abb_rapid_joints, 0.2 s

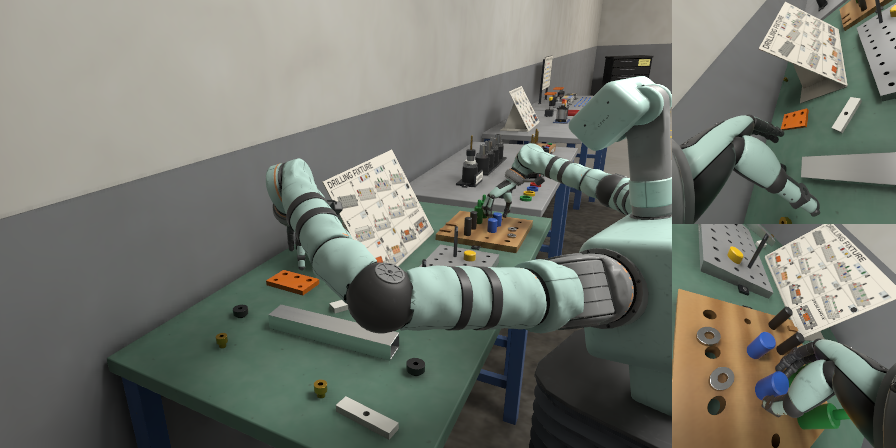R joints 67 66 -31 51 132 -98 -31, 620 -433 55, 0 -1 -100, 56 83 0, 34, tips 13 16 104, 20 62 106, 6 62 105. L joints 74 89 -39 86 129 -86 13, 570 392 194, 0 0 -100, -87 50 0, 81, tips 13 10 103, 18 -89 104, 3 -90 105. Torso joints 174. Base. Camera -171 914 589, 72 -61 -34, -66 -75 -4
T_ROB_R: MoveAbsJ [67.0,66.3,-31.1,51.1,132.3,-98.2,-31.4], vmax, fine, tool0;
T_ROB_R: g_MoveTo 33.6;
T_ROB_R: Set_thumb [13.0,15.6,104.3];
T_ROB_R: Set_index [20.3,61.7,105.6];
T_ROB_R: Set_middle [5.7,61.8,105.2];
T_ROB_L: MoveAbsJ [73.5,88.9,-39.0,85.9,128.9,-85.7,12.6], vmax, fine, tool0;
T_ROB_L: g_MoveTo 80.6;
T_ROB_L: Set_thumb [12.7,10.3,103.3];
T_ROB_L: Set_index [17.8,-89.0,104.3];
T_ROB_L: Set_middle [3.4,-89.5,105.2];
Set_torso [174.4];
Set_base [0.0,0.0,0.0];

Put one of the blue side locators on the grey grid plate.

T_ROB_R: MoveAbsJ [66.7,66.4,-31.1,51.3,132.2,-97.9,-31.4], vmax, fine, tool0;
T_ROB_R: g_MoveTo 25.2;
T_ROB_R: Set_thumb [13.0,19.6,104.4];
T_ROB_R: Set_index [20.3,55.7,105.6];
T_ROB_R: Set_middle [5.7,56.8,105.2];
